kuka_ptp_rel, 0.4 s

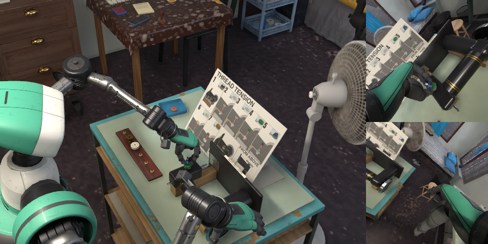R joints 14 82 37 111 86 -98 16, 407 -436 350, 0 0 -100, 100 0 0, 96, tips 15 -12 123, 21 106 124, 4 106 125, -13 107 122, -28 104 102. L joints 111 30 -103 103 68 -60 62, 542 -2 151, 0 -1 -100, -94 33 0, 10, tips 14 -33 124, 23 -59 125, 6 -57 125, -10 -42 57, -21 -41 52. Torso joints 236. Base. Camera -6 -906 1222, 38 66 -65, 87 -50 0

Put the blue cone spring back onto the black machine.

R: PTP_REL {A1 -0.02, A2 0.12, A3 -0.08, A4 -0.09, A5 0.06, A6 0.12, A7 -0.01}
L: PTP_REL {A1 -0.26, A2 -0.03, A3 -0.10, A4 -0.01, A5 -0.32, A6 0.13, A7 0.15}
L: GRIP(16.6)
L: SET_thumb({thumb_x 0.0, thumb_y 4.9, thumb_z 0.4})
L: SET_index({index_x 0.0, index_y -5.0, index_z 0.1})
L: SET_middle({middle_x -0.1, middle_y -5.1, middle_z 0.5})
